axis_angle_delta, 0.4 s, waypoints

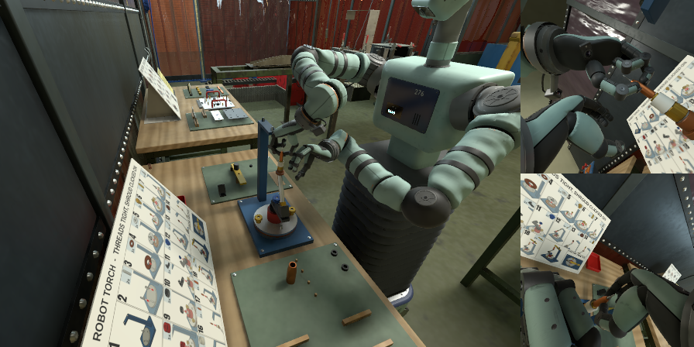R 520 9 286, 1 -4 -100, 80 -60 3, 0, tips 15 29 90, 16 46 92, 6 38 54. L 515 98 283, 75 37 -55, -49 -25 -84, 35, tips 13 -16 105, 20 -63 105, 5 -63 105. Base. Camera 781 569 624, -28 -79 -55, -95 32 1

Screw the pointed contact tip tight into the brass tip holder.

right position: 0.0 0.5 -0.1; rotation: -0.04 0.12 0.99 2.6; gripper: 0.2; thumb: 0.0 -0.2 0.0; index: 0.0 0.2 0.0; middle: 0.0 -0.1 0.0
left position: 0.0 0.0 0.0; thumb: 0.0 0.1 0.0; index: 0.0 0.0 0.0; middle: 0.0 0.0 0.0
base: 0.0 0.0 0.0
